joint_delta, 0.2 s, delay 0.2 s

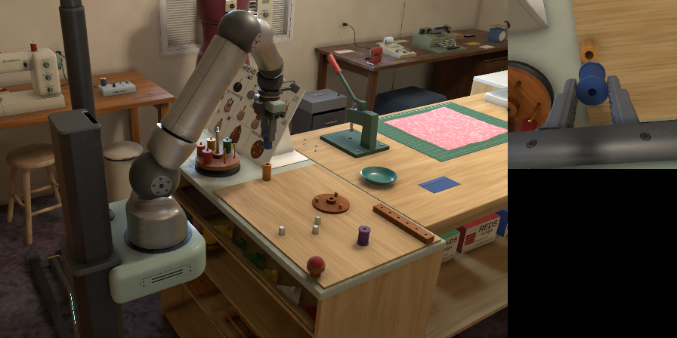R joints 6 31 43 99 -25 59 46, 502 227 167, 0 0 -100, 0 -100 0, 30. Torso joints 565. Base. Camera -342 -1039 786, 48 76 -44, 85 -52 3

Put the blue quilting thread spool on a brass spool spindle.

R371532487419497547589470 B500500500
